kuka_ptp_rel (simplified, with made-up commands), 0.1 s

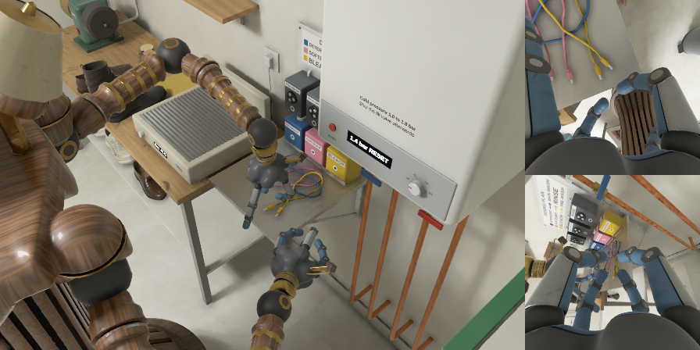R joints 91 77 -115 136 15 -12 -111, 614 -208 1026, 73 63 -25, -39 9 -92, 35, tips 0 -28 179, 27 0 178, 0 27 178, -27 0 178. L joints 27 97 -98 110 -93 83 21, 627 28 982, 11 6 -99, 48 -88 0, 27, tips 0 24 163, 143 0 161, 0 -24 163, -145 0 159. Torso joints 308. Base. Camera 143 -917 2115, 31 64 -70, 88 -47 -4

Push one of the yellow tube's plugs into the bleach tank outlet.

R: GRIP(35.7)
L: PTP_REL {A1 -0.07, A2 -0.53, A3 -0.66, A4 -0.54, A5 -0.52, A6 -0.24, A7 2.11}
L: GRIP(37.8)
L: SET_thumb({thumb_x 0.0, thumb_y 2.0, thumb_z 0.0})
L: SET_middle({middle_x 0.0, middle_y -2.0, middle_z 0.0})
